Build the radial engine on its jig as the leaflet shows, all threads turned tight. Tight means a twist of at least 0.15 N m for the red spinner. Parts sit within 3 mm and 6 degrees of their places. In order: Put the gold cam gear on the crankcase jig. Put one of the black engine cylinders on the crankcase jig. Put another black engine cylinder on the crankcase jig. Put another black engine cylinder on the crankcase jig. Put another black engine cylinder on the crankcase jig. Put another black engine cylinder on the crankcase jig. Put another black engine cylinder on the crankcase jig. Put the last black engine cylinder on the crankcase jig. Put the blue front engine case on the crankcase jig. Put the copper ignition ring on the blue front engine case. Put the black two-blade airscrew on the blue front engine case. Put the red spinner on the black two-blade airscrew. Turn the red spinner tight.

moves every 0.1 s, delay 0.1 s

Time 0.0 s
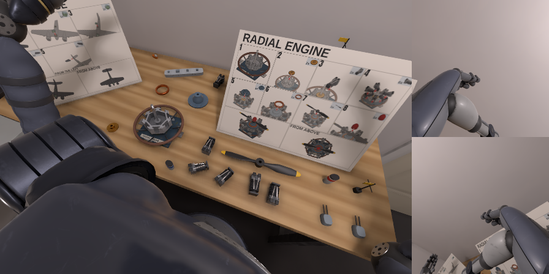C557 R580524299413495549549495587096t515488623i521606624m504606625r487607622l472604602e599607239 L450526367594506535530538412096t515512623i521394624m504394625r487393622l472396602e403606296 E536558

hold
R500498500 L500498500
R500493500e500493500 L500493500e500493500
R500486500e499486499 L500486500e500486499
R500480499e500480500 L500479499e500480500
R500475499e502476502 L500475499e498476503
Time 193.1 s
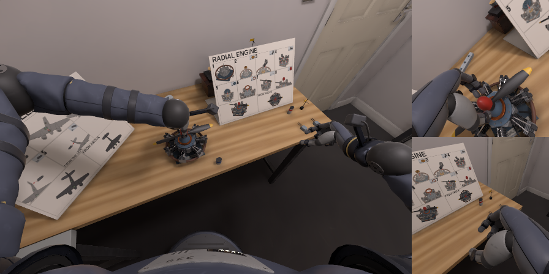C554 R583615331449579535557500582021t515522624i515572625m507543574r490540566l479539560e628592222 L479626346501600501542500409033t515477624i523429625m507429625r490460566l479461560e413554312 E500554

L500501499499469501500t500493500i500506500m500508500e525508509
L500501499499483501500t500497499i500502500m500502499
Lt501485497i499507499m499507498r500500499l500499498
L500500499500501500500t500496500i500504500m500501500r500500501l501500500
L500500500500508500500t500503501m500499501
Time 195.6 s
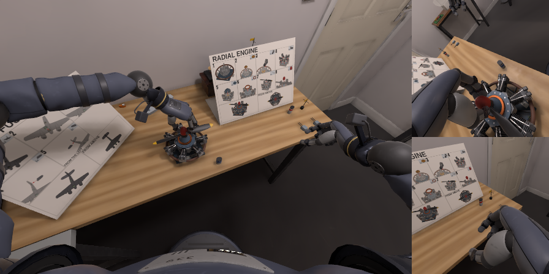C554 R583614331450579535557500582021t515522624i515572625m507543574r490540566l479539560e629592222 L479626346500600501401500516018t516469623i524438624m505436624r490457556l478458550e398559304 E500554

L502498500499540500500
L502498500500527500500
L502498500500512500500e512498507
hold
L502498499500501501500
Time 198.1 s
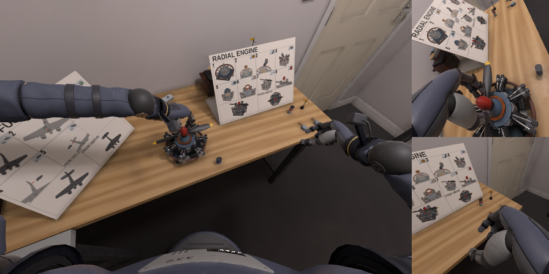C554 R583614331450579535557500582021t515522624i515572625m507543574r490540566l479539560e628591222 L480626346500600500432500427028t515474624i524432626m506433626r490460566l479461559e392551299 E500554

Lt499500500i500503500m500502500
Lt500496499i500503499m500502499
Lt502480494i499512497m500511497r500500498l500499499
Lt504465486i498519494m499517493r500500497l501500497
Lt505459480i497521492m499520491
L500499500500501500500r500500497l501500497
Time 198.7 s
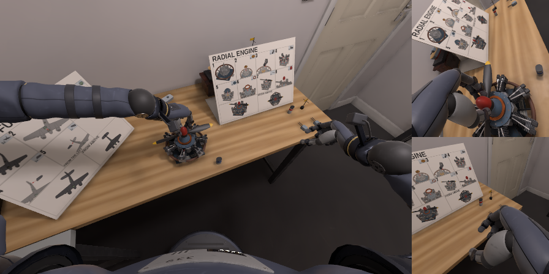C554 R583614331449579535557500582021t515522624i515572625m507543574r490540566l479539560e628591222 L479626346500600500432500427019t516471624i524438625m505437625r490460564l479461557e392551299 E500554

L500499500500510500500r500500497
L500499500500522500500t504461481l500500498
L500499500500528500500t503464484i497518493m500517492r500500497l500500498
L500499500500528500500t502467486i497517494m500516493l500500498
Re499500500 L500499501500528500500t502469487i498515494m501514493r500499497l500499498e500519501
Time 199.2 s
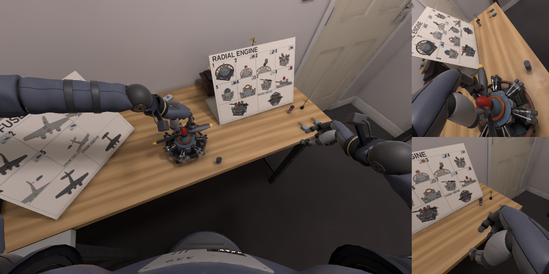C554 R583614331449579535557500582021t515522624i515572625m507543574r490540566l479539560e628591222 L479626346500600500412500452018t516470624i524438625m505437625r490460560l479461554e393548300 E500554

L501499501500530500500t501472489i498514495m501513494l500499498e501537500
L500499500500536500500t501473490i498513496m500512495r500499498e508542503
L500499500500540500500t501474491i498512496m499512495l500499499
L501499500500544500500t501475491r499499499l500499499
L501499500500547500500m500512495
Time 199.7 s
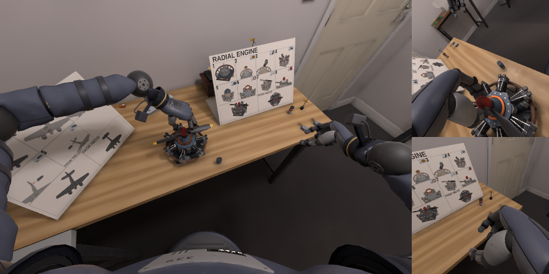C554 R583615331450579535557500582021t515522624i515572625m507543574r490540566l479539560e628592222 L479626346500600500401500515019t516471624i524438625m506437625r490459557l478459552e399565303 E500554

L501499500500543500500t500475491r499499499l500499499
L501499500500534500500t500474490r500499499e530499516
L501499499500520501500t499472489i497514495m500512494r500498499
hold
Lt498471488m500513494
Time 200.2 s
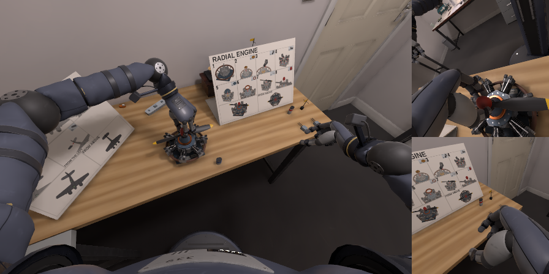C554 R583615331450579535557500582021t515522624i515572625m507543574r490540566l479539560e628592221 L479627346500600500426500568019t518471624i524438625m506438625r490457556l478458551e411566309 E500554

Lt498470488i497515494
L501499499500502500500m499513494
L501499499500511500500
L501499499500523500500
L501499500500535501500t497469487
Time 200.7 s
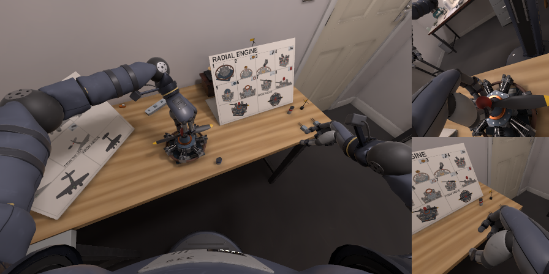C554 R583615331450579535557500582021t515522624i515572625m507543574r490540566l479539560e628592222 L480627346500600500434500575018t518471624i523438625m506438625r490457556l478458551e415566311 E500554

L501499500500543501500m500513494e539495513
L501499499500540500500t496468487i498517494
L500499498500532501500t495468486i498519493m500513494
L499499499500520501500
hold
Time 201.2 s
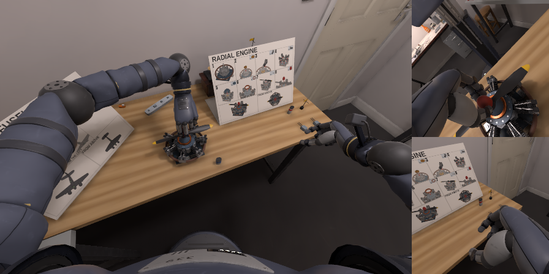C554 R583615331449579535557500582021t515522624i515572625m507543574r490540566l479539560e628592221 L480627346500600500492500600018t521471624i523436625m505440625r490457556l478458551e430565316 E500554

Lt491469487m500511495
hold
Lt494475491i499515495m500508496
L499499499500500500500t496490497i500506498m501503498
L499499499500499500500t500501500i500499500m500499500
L499498499500498500500t500502500i499498500m500498500
L499498499500496500500t500503500i499497500m500496500
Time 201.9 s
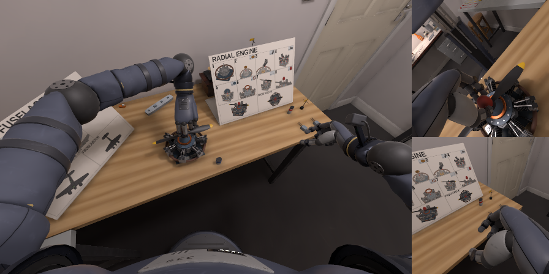C554 R583615331449579535557500582021t515522624i515572625m507543574r490540566l479539560e628592221 L480626346500600500493500600022t522473624i524434626m505438625r490457556l478458551e429565316 E500554

L499497499500487500500t499503500i499496500m500496500e489497498
L499498500500477500500t497505500i500495500m501492500r500500503l500501501
L499499500500466500500t495504500r500502506l501502505
L500500499500458500500t495502500i501499500r500504505l500502504e463505488
L499499500501454500500t496500500r500502505l501502506
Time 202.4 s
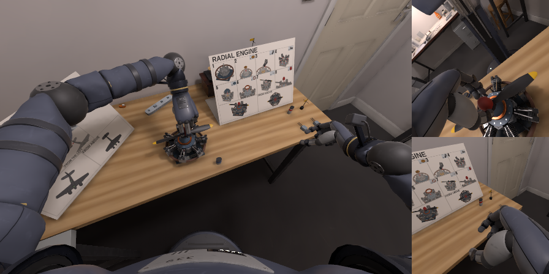C554 R583615331449579535557500582021t515522624i515572625m507543574r490540566l479539560e628592221 L479626346499600500453500588034t518478624i523429626m506430625r490458560l478460553e417566312 E500554

L500500500501454499500r500499503e457499482
L500501499500460499500r500499503l501500504
L500502500500468499500r500500502l500500502
L500502500500480499500
L500501500500491499500t500496500i500504500m501503500r500501502l500500501
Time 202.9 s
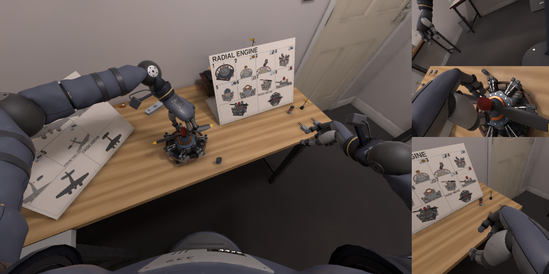C554 R583615331449579535557500582021t515522624i515572625m507543574r490540566l479539560e628592222 L479626346499600500406499535034t515478624i524430626m506429625r490459565l478461559e401565305 E500554

Lt500489500i500506500m501510500
Li500506500m500510500
Lt499500500i500506500m500505500
Lt500493498i499503499m499503499
Lt502477492i498510497m499510495r500500497l501500498
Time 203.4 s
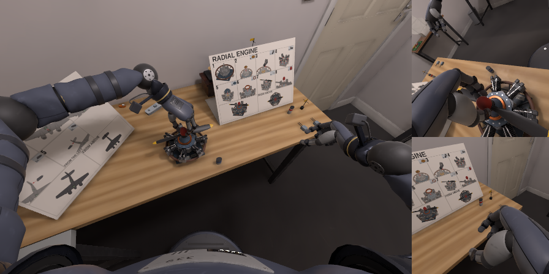C554 R583615331449579535557500582021t515522624i515572625m507543574r490540566l479539560e628592222 L480626346500600500405500531023t515474625i524437626m506436626r490460566l478461560e401566304 E500554

Lt504463484i498515494m499516492
Lt505458480i498518493m499519490r500500497l501500497
L501499500500501500500i497519492m499519490r500500497l501500497
L501498500500508500500t502466485i497515494m500517492r500500497
L501498500500518500500t502468487i497514495m501515493r500500497l500500498
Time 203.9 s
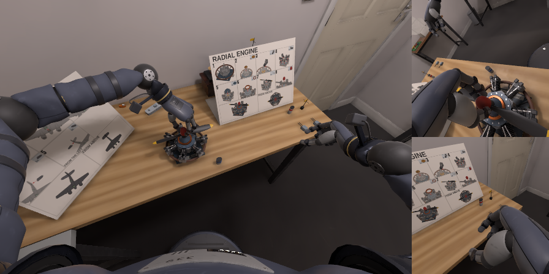C554 R583615331450579535557500582021t515522624i515572625m507543574r490540566l479539560e628592222 L479626346500600500407500535018t517470624i523438625m504437625r490460562l479461556e402566305 E500554

L502499500500528500500t502466485i498516494m501516492r500500497l500500498e524500513
L501499499500534500500t500464483i498518493m500517492l500500498
L500499498500532500500t496465484i498518493m500515492r500499497l500499498
L500499498500526500500t493466485m500513493l500499498
L498499497500516501500t490468486i498518494m499511494
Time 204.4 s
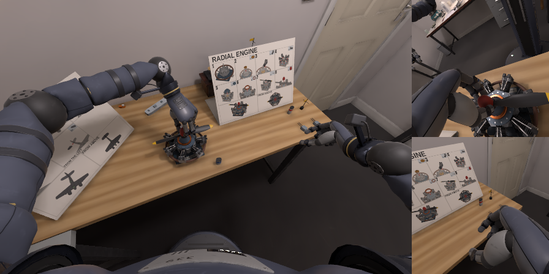C554 R583615331449579535557500582021t515522624i515572625m507543574r490540566l479539560e628592221 L480627346501600500437500578017t526470624i524436625m506441624r490459558l479460553e414567311 E500554

Lt487469487i498517494m500509495r500499499l500499499
Lt486471488l500499499
Lt485472489i497515495r500499499
Lt490477492i498512496m501507497
Lt494491498i499505499m500503499
Lt500501500i500499500m500499500r500500501
Lt500502500i500498500m500498500
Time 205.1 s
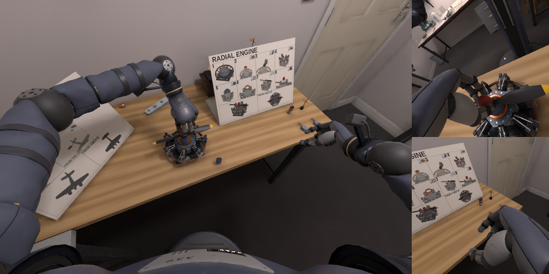C554 R583615331449579535557500582021t515522624i515572625m507543574r490540566l479539560e628592221 L480627346500600500441500580017t526470624i525436626m505441624r490458556l478459551e416567311 E500554

Lt500503500i500497500m500496500
Lt499503500i500496500m500495500
Lt495510500i500491500m501487500r500500502l501502502
L499500499500500500500t492509500i499493500m501486500r500500504l501502505
L500500500t492506500m501491501r500501503l500501504
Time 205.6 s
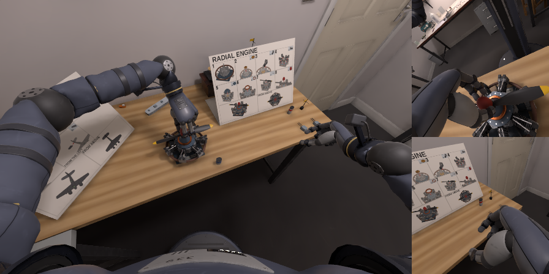C554 R583615331449579535557500582021t515522624i515572625m507543574r490540566l479539560e628592222 L480626346500600500441500581033t523477624i525428626m505431625r491458558l479460552e416567312 E500554

Lt494502500m501498501l500501503
L500499500t497500500r499500502l500500502
L500491500t498500500r499500502e499493501
L500481500r500500502l500500502e497487501
L500475499r500500502
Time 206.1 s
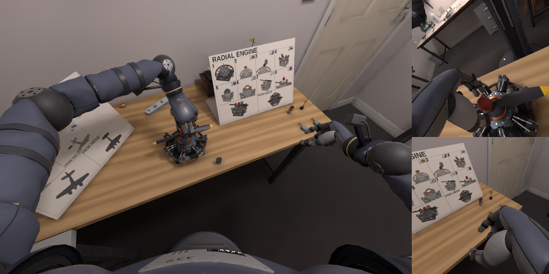C554 R583615331449579535557500582021t515522624i515572625m507543574r490540566l479539560e628592221 L480624346500600500441500581041t516481624i524426626m506426626r490459563l478461557e416564312 E500554

L500474499r500500502l500500502
L499483500r500500502
L499494500
Lr500501501
Lr500501501
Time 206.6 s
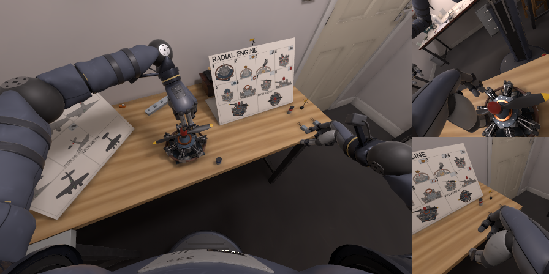C554 R583615331449579535557500582021t515522624i515572625m507543574r490540566l479539560e628592222 L479615346500600500441500581041t515481624i524426626m506426626r490459565l478461559e415561312 E500554

L500499499500499500500t500503500i500497500m500497500
L498488493499495501500t500509500i500490500m500490500
L495475485497489502500t500509500
L492463476496483503500e470482487
L490457470495479504500e465476483
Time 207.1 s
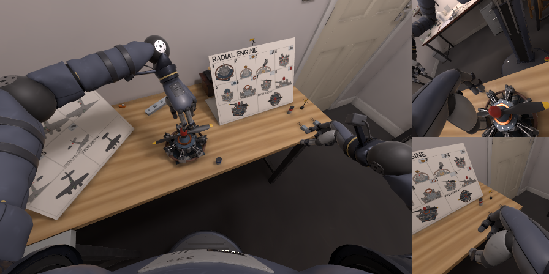C554 R583615331449579535557500582021t515522624i515572625m507543574r490540566l479539560e628592221 L477605339497600497429500571058t515490624i524416626m506416626r490460566l478461559e406556309 E500554

L489457467494477504500
L489462467494477504500
L491469471494479503500
L493476477495482502500
L495487487497490502500
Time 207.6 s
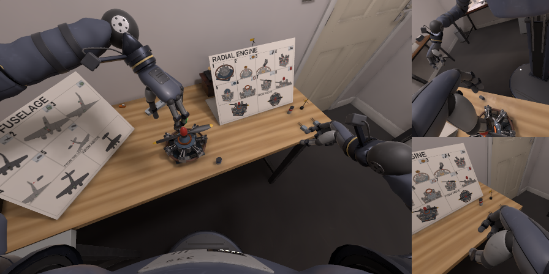C554 R583615331449579535557500582021t515522624i515572625m507543574r490540566l479539560e628592222 L473587324494599486408500540060t515490624i524416626m506416626r490460566l478461559e390547298 E500554

L498496495
hold
hold
hold
hold
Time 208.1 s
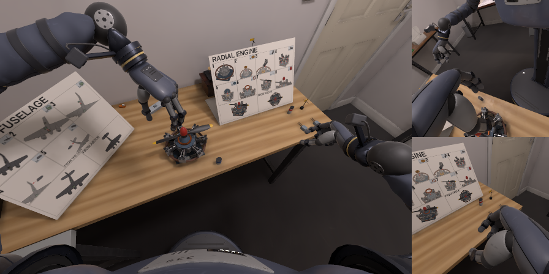C554 R583615331449579535557500582021t515522624i515572625m507543574r490540566l479539560e628592221 L472585322494599484406500535060t515490624i524416626m506416626r490460566l478461559e389546297 E500554

hold
hold
L500500500500499500500
hold
L500500500500500500500
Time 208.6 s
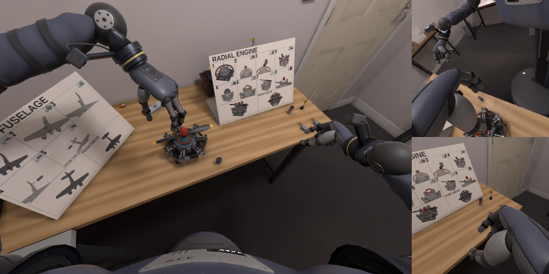C554 R583615331449579535557500582021t515522624i515572625m507543574r490540566l479539560e628592222 L472585322494599484406500534060t515490624i524416626m506416626r490460566l478461559e389546296 E500554

hold
hold
hold
hold
hold
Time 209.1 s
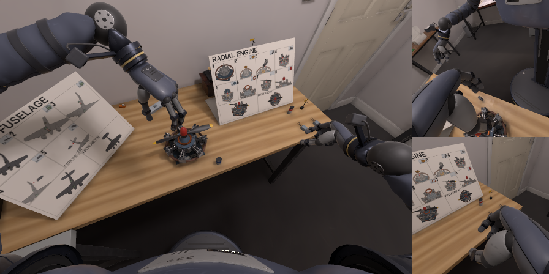C554 R583615331449579535557500582021t515522624i515572625m507543574r490540566l479539560e628592222 L472585322494598484406500534060t515490624i524416626m506416626r490460566l478461559e389546297 E500554

done
